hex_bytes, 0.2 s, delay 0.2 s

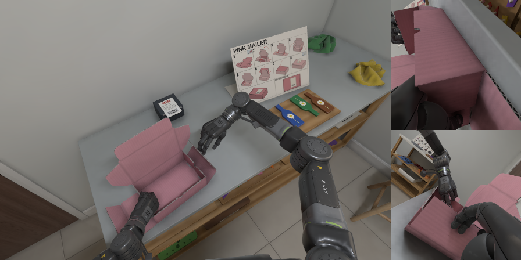R -1 715 465, -38 88 -29, -69 -48 -54, 53, tips 15 13 124, 24 81 125, 7 80 125, -10 40 66, -22 39 59. L -261 783 290, -52 58 62, -76 1 -65, 0, tips 11 -41 123, 24 -54 126, 7 -54 125, -10 -43 56, -22 -42 51. Base. Camera 1561, -6 78 62, 100 8 0

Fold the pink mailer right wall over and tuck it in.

7FF8F6918696803802722800800800800800800800800800800800800800800800800800800800800800FFF800800800800800800800800800800800800800800800800800800
